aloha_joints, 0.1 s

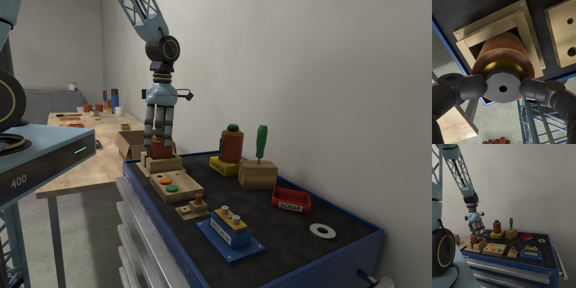R joints -57 12 -6 132 2 37 132, 340 354 121, 0 0 -100, 13 -99 0, 34, tips 0 -31 157, 30 95 176, 0 27 159, -30 98 175. Torso joints 582. Camera 556 -480 339, -3 96 -27, 100 5 7
[-0.997, 0.204, -0.103, 2.301, 0.032, 0.641, 2.308, 0.22, 0.000, -0.031, 0.157, 0.030, 0.095, 0.176, 0.000, 0.027, 0.159, -0.030, 0.098, 0.175, 0.582]

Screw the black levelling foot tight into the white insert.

[-1.005, 0.207, -0.112, 2.301, 0.035, 0.639, 2.357, 0.12, 0.000, -0.023, 0.154, 0.030, 0.095, 0.176, 0.000, 0.013, 0.153, -0.030, 0.097, 0.175, 0.582]
